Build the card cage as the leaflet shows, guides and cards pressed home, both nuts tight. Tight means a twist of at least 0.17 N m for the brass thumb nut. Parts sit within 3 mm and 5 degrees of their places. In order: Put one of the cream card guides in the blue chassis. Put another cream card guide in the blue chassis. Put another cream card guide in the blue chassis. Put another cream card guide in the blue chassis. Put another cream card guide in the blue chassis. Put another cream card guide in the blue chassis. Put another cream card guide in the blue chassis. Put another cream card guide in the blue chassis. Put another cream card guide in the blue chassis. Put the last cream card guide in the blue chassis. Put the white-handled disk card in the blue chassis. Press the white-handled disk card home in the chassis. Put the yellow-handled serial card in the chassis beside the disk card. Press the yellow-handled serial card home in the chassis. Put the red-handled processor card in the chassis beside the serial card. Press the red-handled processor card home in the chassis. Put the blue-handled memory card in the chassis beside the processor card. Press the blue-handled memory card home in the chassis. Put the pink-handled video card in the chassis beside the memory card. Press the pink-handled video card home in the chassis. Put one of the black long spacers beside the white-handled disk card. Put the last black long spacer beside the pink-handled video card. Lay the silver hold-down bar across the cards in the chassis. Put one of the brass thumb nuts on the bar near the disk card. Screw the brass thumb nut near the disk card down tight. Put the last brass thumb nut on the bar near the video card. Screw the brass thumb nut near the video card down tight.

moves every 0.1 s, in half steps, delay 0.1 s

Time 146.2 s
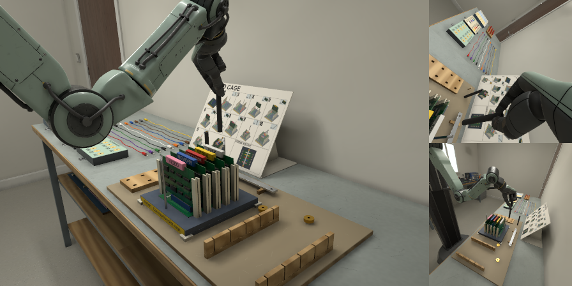C518 R502534467534591523463490592000t519542648i522569650m508554576r487551568e439531388

R508500479497500500500
hold
hold
R499500502499500502500
R500502500
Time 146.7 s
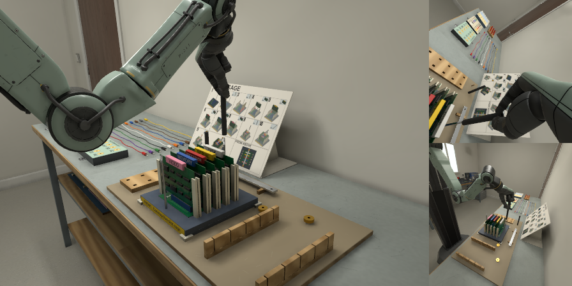C518 R504534461533592522463491593000t519542648i522569650m508554576r487551568e440531386

R499508502
R499512502
R499512502
R499510502
R500510500
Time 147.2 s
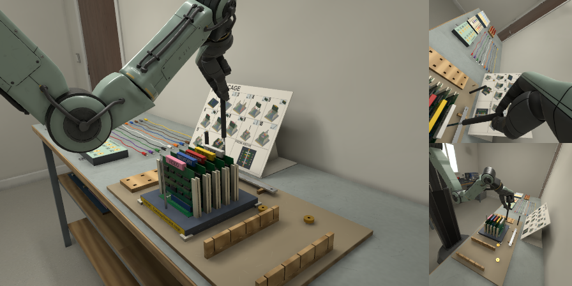C518 R503536461533592522463491593000t519542648i522569650m508554576r487551568e439532385

R501512498
R500514500
R500512500
R500506500
R500502500
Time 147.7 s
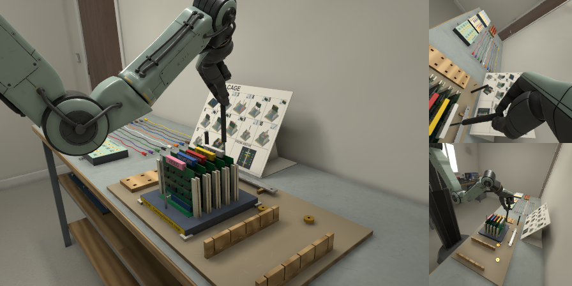C518 R504539461533592522463491593000t519542648i522569650m508554576r487551568e438533385

hold
hold
R500512500
R498528499498500499500
R498544499
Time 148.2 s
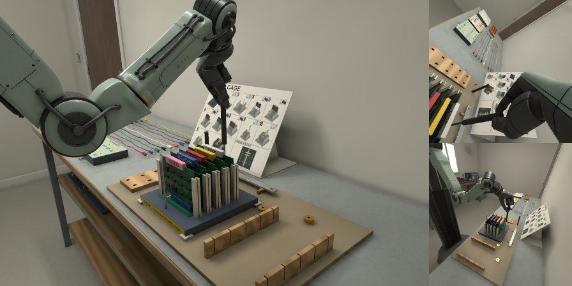C518 R504543461533592521463492593000t519542648i522569650m508554576r487551568e437534384

R500552500
R500558500
R500562500
R500562500
R498562499
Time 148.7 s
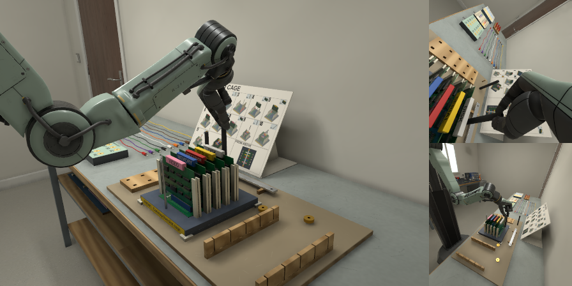C518 R504559461533592521463492593000t519542648i522569650m508554576r487551568e432537381

R500558500t504516495
R500554500
R498542499
R498528499
R500514500
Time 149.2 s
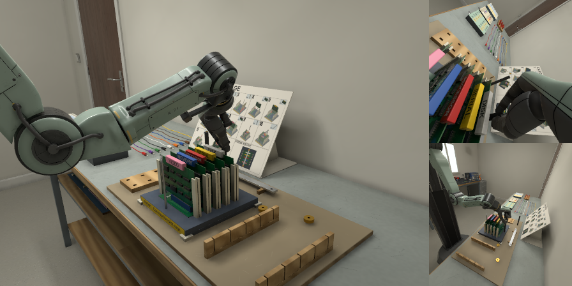C518 R504571461533592521463492593000t520542648i522569650m508554576r487551568e429539379

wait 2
Rt502512497i502489497
Rt501504499i501496499
Rt500499500i500500499
Ri500500499
Rt501499500i500501500
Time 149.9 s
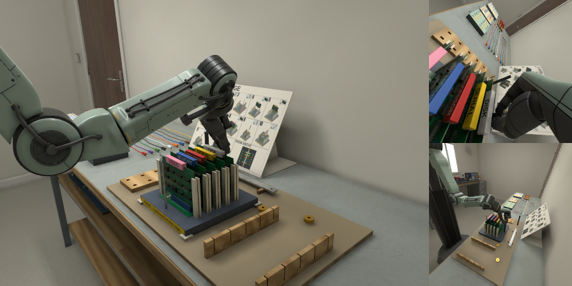C518 R504572461533592521463492593001t520542649i522570650m508554576r487551568e428539379

Ri500501500
Rt500497500i499503500
Rt500493500i499507500m500499503r500499503
Rm500498505r500497507
Rt500497500m500499509r500497508
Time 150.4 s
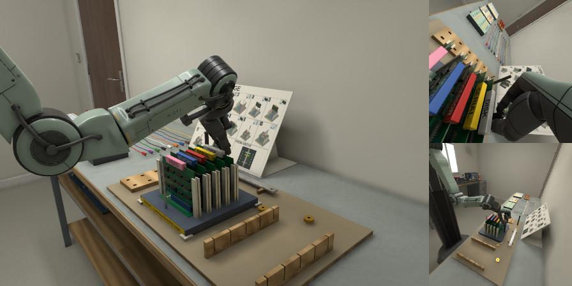C518 R504573461533592521463492593009t520536649i521575650m508553578r487551569e428539379

R500496500i500501500r500498507
R500472500m499501505r500500505
R500448500m499500503
R500432500m500500503r500500502
R498428509
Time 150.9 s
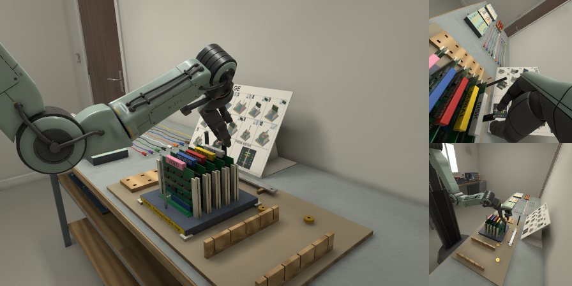C518 R503563461533592521463492593012t520535649i521578650m508552587r487548579e430538380

R490448543m500500502r500500501
R481478576
R475502596
R473516602
R472520601503500500500
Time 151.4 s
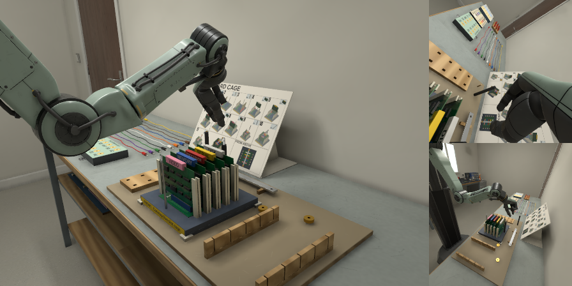C518 R498558481533592521463493593012t520535649i521578650m508552589r487548580e433533391

R471520598
R472522597
R474524598
R477536590
R479548574
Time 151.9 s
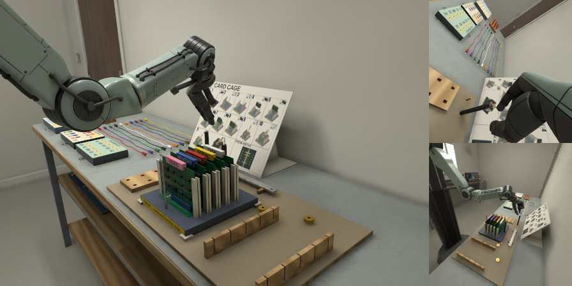C518 R491565508533592521463492593011t520535649i521578650m508552589r487548580e433526405

R486552542
R496550512
R501544498
R501538498503500500500
R500522500
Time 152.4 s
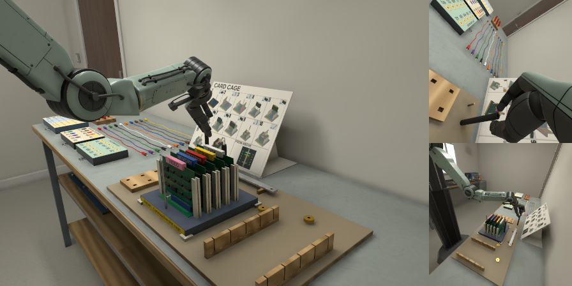C518 R490577514533592522463491593011t520535649i521578650m508552589r487548580e433525408

hold
hold
hold
R501500498t500502500i500499500
Rt499505500i500495500
